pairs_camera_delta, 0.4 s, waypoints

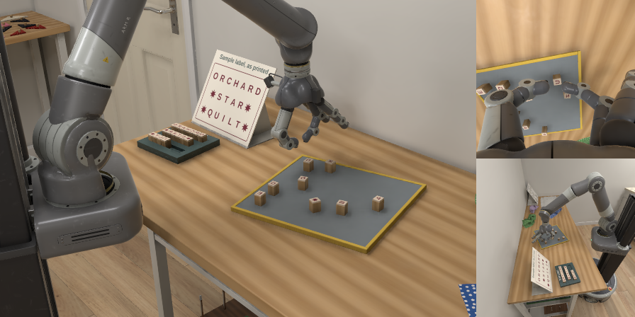R 149 -38 1594, 8 89 46, 75 -36 56, 20, tips 0 -23 158, 30 124 157, 0 21 160, -30 125 157. Base. Camera 748, -5 -90 -44

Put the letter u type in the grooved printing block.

position x=+22 y=+12 z=-6 rotation rx=-0.5 ry=-10.5 rz=-5.3 grip=+1 thumb thumb_x=+0 thumb_y=+0 thumb_z=+0 index index_x=+0 index_y=+0 index_z=+0 middle middle_x=+0 middle_y=+0 middle_z=+0 ring ring_x=+0 ring_y=+0 ring_z=+0 | base forward=+0 left=+0 turn_left=+0.0
